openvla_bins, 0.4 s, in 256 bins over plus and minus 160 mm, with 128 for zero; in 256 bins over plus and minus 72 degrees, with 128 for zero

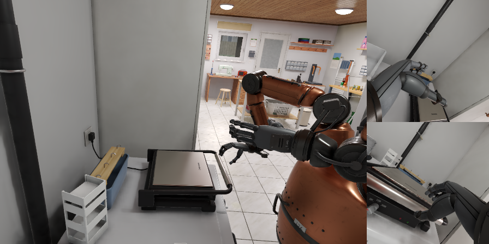R 206 172 1022, -66 75 4, -75 -66 -11, 49, tips 13 10 105, 18 70 105, 3 73 105, -10 71 102. L 170 2 532, -17 -30 94, 99 -6 16, 81, tips 13 10 103, 18 -89 104, 3 -89 105, -11 -90 102. Camera 630, 8 -94 -33

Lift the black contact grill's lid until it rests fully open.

108 154 130 128 128 128 120 128 134 128 128 121 128 128 122 128 128 121 128 128 128 128 128 128 128 255 128 128 128 128 128 128 128 128 128 128 128 128
